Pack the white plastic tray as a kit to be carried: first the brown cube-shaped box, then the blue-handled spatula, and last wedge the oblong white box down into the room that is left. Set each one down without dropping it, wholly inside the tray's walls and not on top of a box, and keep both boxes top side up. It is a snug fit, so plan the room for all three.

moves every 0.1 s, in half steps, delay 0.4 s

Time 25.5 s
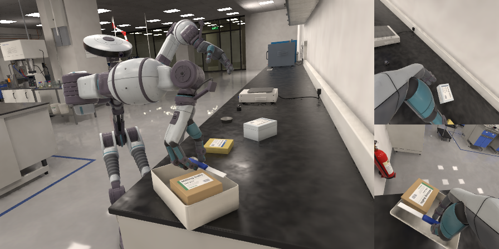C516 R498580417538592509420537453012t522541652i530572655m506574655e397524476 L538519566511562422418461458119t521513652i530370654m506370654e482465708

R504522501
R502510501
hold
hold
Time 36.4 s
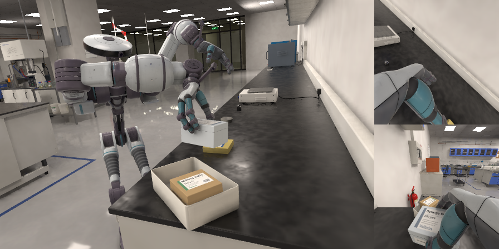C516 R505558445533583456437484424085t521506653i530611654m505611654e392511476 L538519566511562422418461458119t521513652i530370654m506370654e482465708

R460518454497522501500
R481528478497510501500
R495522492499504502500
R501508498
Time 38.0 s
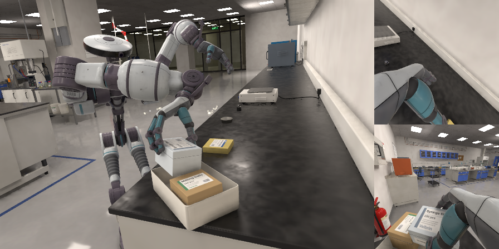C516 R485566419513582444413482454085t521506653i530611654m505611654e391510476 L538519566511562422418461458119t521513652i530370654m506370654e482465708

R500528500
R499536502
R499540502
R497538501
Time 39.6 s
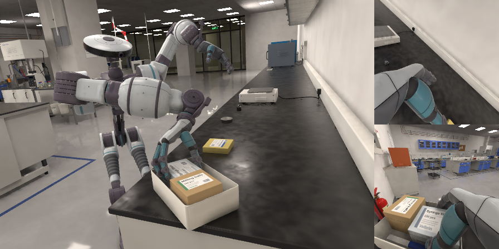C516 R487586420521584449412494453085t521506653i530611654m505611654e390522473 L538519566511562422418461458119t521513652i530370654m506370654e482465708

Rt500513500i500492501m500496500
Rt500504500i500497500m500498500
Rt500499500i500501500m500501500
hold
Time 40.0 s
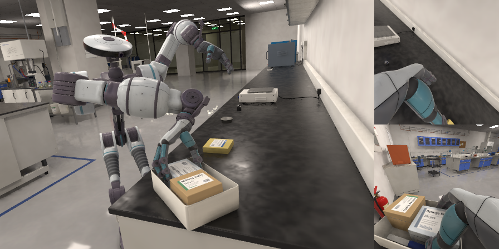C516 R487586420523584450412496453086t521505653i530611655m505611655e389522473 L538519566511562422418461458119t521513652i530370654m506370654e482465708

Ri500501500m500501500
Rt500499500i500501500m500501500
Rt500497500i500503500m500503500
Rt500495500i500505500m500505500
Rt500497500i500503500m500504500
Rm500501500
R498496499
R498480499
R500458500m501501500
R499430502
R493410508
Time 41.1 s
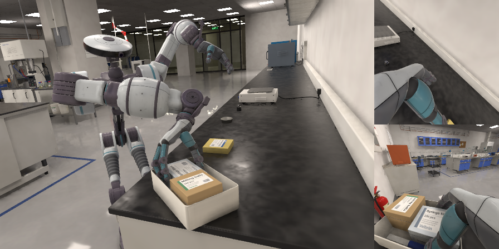C516 R487586420523584450412496453097t521499653i530617654m505616654e389522473 L538519566511562422418461458119t521513652i530370654m506370654e482465708

R476412529
R457428550e455424504
R449438560e451426505
R447444559e450428508
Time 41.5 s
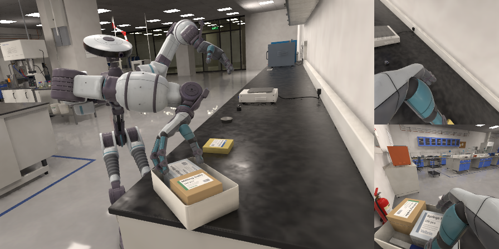C516 R487578420523584450412496453097t521499653i530617654m506616655e388518473 L538519566511562422418461458119t521513652i530370654m506370654e482465708

R458460548e465434514
R473472532e478452513
R487488517
hold
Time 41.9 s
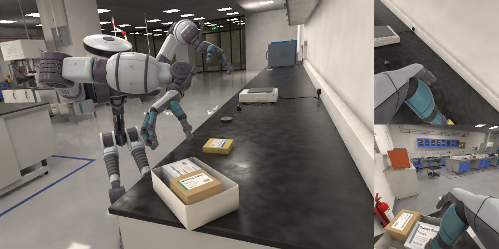C516 R479561429524583450412496453097t521499653i530617654m506617655e380503474 L538519566511562422418461458119t521513652i530370654m506370654e482465708

hold
hold
hold
hold
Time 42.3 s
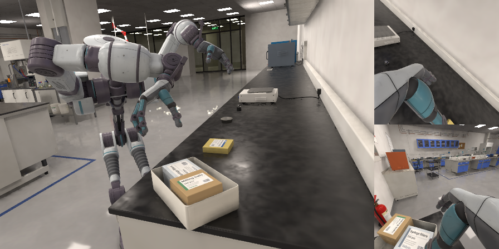C516 R472554437523583450412496453097t521499653i530617654m506617654e374493476 L537518566511562422418461458119t521513652i530370654m506370654e482465708

R500500500
hold
hold
hold
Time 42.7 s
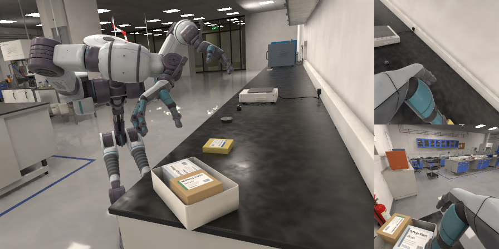C516 R472554437523584450412496453097t521499653i530617654m506617654e374493476 L538519566511562422418461458119t521513652i530370654m506370654e482465708

hold
hold
hold
hold
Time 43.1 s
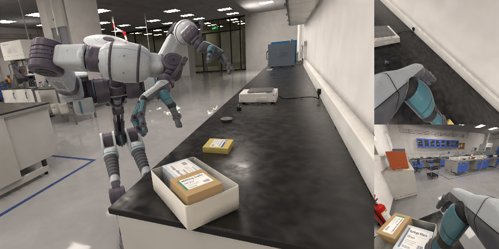C516 R472554437523584450412496453097t521499653i530617654m506617654e374493476 L538519566511562422418461458119t521513652i530370654m506370654e482465708

hold
hold
hold
hold
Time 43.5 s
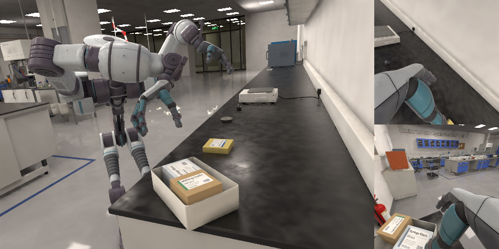C516 R472554437523584450412496453097t521499653i530617654m506617654e374493476 L538519566511562422418461458119t521513652i530370654m506370654e482465708

done
